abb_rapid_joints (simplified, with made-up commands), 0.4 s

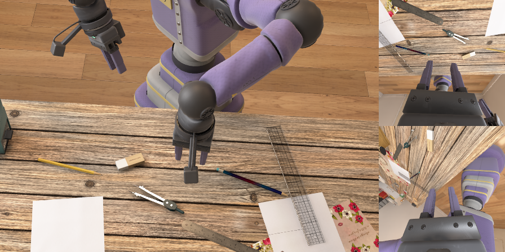R joints 95 28 -77 118 -85 73 -87, 303 53 174, -4 48 -87, -6 -88 -48, 26. L joints -10 128 7 99 125 -72 47, 346 329 189, -1 0 -100, 58 -81 0, 36. Torso joints 260. Camera 784 704 1123, -43 -38 -82, -73 69 6
T_ROB_R: MoveAbsJ [95.3,27.7,-76.5,117.8,-84.6,73.0,-87.4], v10, fine, tool0;
T_ROB_R: g_MoveTo 25.8;
T_ROB_L: MoveAbsJ [-10.1,128.0,6.8,98.7,124.7,-72.0,47.4], v10, fine, tool0;
T_ROB_L: g_MoveTo 36.0;
Set_torso [259.8];

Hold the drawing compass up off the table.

T_ROB_R: MoveAbsJ [86.1,33.5,-73.3,124.0,-88.1,60.4,-88.2], v100, fine, tool0;
T_ROB_L: MoveAbsJ [-23.1,130.6,7.8,95.1,126.1,-61.3,64.1], v150, fine, tool0;
